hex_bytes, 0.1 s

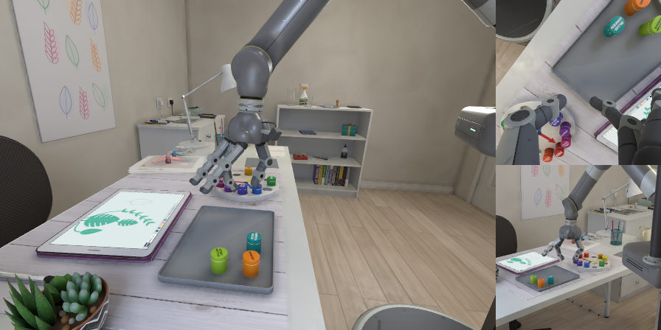R 0 224 577, -4 100 -3, -82 -5 -57, 42, tips 0 -34 176, 30 124 157, 0 31 178, -30 123 159. Base. Camera 323, 1 30 96, 100 -3 0

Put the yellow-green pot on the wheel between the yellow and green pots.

8D98DD80E8047FC81AB9C800800800800800800800800800800800800800800800
